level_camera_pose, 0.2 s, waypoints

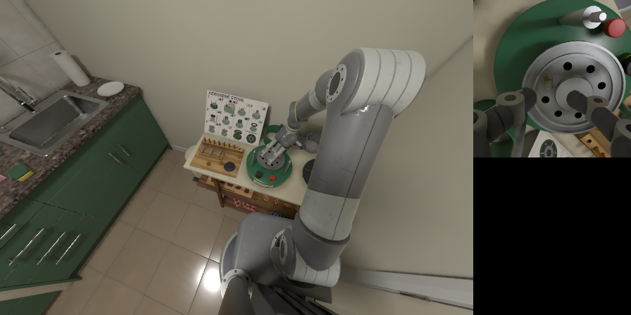R 246 719 500, -5 100 -3, -86 -6 -51, 33, tips 0 -30 175, 30 110 168, 0 27 178, -30 110 168. Base. Camera 1710, 0 84 54, 100 0 0
R562680375495600497414494449033t500500500i500500500m500500500r500500500 B500500500

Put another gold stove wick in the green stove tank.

R562667375495600496414493449039t500497500i500512491m500504500r500512490 B500500499
